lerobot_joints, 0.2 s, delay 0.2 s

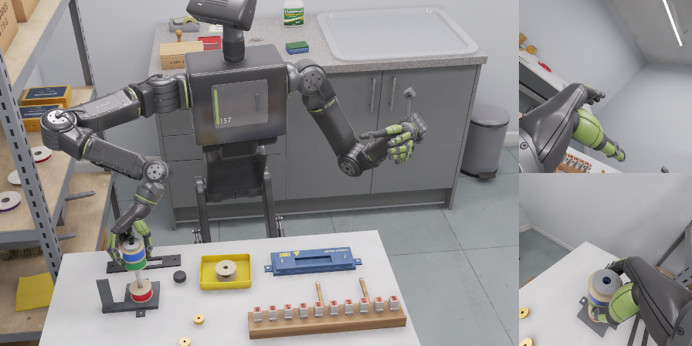R joints 96 64 -111 126 -139 94 -23, 467 -346 996, 47 7 -88, 14 -99 0, 51, tips 15 12 124, 24 77 125, 6 78 125, -10 43 56, -22 41 51. L joints 11 24 36 118 100 -63 39, 431 293 1227, 24 -97 9, -92 -26 -29, 96, tips 15 12 123, 21 -106 124, 4 -106 125, -13 -107 122, -28 -104 102. Torso joints 469. Base. Camera 1606 -220 2023, -80 14 -58, 19 98 -3
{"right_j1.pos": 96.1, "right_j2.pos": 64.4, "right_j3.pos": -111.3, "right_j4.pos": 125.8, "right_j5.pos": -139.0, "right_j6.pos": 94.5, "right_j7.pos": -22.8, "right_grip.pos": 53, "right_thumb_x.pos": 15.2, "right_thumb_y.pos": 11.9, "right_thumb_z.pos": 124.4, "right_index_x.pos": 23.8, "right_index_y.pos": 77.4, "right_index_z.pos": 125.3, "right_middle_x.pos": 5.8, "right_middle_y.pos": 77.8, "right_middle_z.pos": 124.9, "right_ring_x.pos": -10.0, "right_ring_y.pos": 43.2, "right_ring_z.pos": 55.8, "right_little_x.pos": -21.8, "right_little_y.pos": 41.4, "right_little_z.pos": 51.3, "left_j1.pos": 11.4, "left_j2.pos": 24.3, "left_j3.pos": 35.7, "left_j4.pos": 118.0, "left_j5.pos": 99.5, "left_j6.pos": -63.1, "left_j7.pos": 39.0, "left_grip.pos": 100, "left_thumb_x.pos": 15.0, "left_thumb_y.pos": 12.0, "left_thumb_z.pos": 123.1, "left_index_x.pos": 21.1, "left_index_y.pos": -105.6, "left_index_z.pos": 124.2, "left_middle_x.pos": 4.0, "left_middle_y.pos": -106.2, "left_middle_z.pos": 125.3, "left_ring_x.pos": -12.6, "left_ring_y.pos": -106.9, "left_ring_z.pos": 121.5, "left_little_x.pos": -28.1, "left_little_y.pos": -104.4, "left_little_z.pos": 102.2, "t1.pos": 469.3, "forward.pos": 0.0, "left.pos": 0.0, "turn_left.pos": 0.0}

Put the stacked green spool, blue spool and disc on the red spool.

{"right_j1.pos": 94.2, "right_j2.pos": 63.6, "right_j3.pos": -111.9, "right_j4.pos": 124.5, "right_j5.pos": -140.0, "right_j6.pos": 93.4, "right_j7.pos": -22.2, "right_grip.pos": 37, "right_thumb_x.pos": 16.2, "right_thumb_y.pos": 30.9, "right_thumb_z.pos": 122.2, "right_index_x.pos": 22.8, "right_index_y.pos": 68.3, "right_index_z.pos": 124.2, "right_middle_x.pos": 5.8, "right_middle_y.pos": 68.6, "right_middle_z.pos": 122.9, "right_ring_x.pos": -10.2, "right_ring_y.pos": 43.5, "right_ring_z.pos": 55.6, "right_little_x.pos": -21.1, "right_little_y.pos": 40.5, "right_little_z.pos": 52.1, "left_j1.pos": 11.4, "left_j2.pos": 24.3, "left_j3.pos": 35.8, "left_j4.pos": 118.0, "left_j5.pos": 99.5, "left_j6.pos": -63.1, "left_j7.pos": 39.0, "left_grip.pos": 100, "left_thumb_x.pos": 15.0, "left_thumb_y.pos": 12.0, "left_thumb_z.pos": 123.1, "left_index_x.pos": 21.1, "left_index_y.pos": -105.6, "left_index_z.pos": 124.2, "left_middle_x.pos": 4.0, "left_middle_y.pos": -106.2, "left_middle_z.pos": 125.3, "left_ring_x.pos": -12.6, "left_ring_y.pos": -106.9, "left_ring_z.pos": 121.5, "left_little_x.pos": -28.1, "left_little_y.pos": -104.4, "left_little_z.pos": 102.2, "t1.pos": 469.3, "forward.pos": 0.0, "left.pos": 0.0, "turn_left.pos": 0.0}
